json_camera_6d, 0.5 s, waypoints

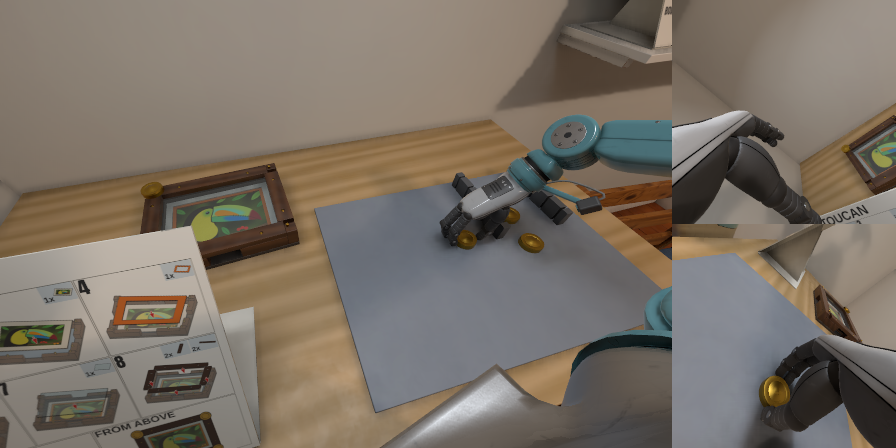R 262 24 554, 0 65 76, -99 8 -6, 42, tips 15 18 125, 24 75 125, 6 74 126. L -297 -75 31, -15 42 89, 44 84 -32, 96, tips 15 12 123, 21 -106 124, 4 -106 125. Base. Head -28 49. Camera 457, 0 -66 -75
{"right": {"position": [0.262, 0.024, 0.554], "rotation": [0.101, 0.752, -0.652, -0.995, 0.079, -0.063], "gripper": 0.042, "thumb": [0.015, 0.018, 0.125], "index": [0.024, 0.075, 0.125], "middle": [0.006, 0.074, 0.126]}, "left": {"position": [-0.297, -0.075, 0.031], "rotation": [0.885, -0.349, 0.310, 0.443, 0.837, -0.321], "gripper": 0.096, "thumb": [0.015, 0.012, 0.123], "index": [0.021, -0.106, 0.124], "middle": [0.004, -0.106, 0.125]}, "base": [0.000, 0.000, 0.000], "head": [-0.487, 0.855]}

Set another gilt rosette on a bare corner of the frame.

{"right": {"position": [0.262, 0.024, 0.554], "rotation": [0.101, 0.752, -0.652, -0.995, 0.079, -0.063], "gripper": 0.023, "thumb": [0.016, 0.030, 0.122], "index": [0.023, 0.069, 0.124], "middle": [0.006, 0.068, 0.124]}, "left": {"position": [-0.297, -0.075, 0.031], "rotation": [0.885, -0.349, 0.310, 0.443, 0.837, -0.321], "gripper": 0.096, "thumb": [0.015, 0.012, 0.123], "index": [0.021, -0.106, 0.124], "middle": [0.004, -0.106, 0.125]}, "base": [0.000, 0.000, 0.000], "head": [-0.487, 0.855]}
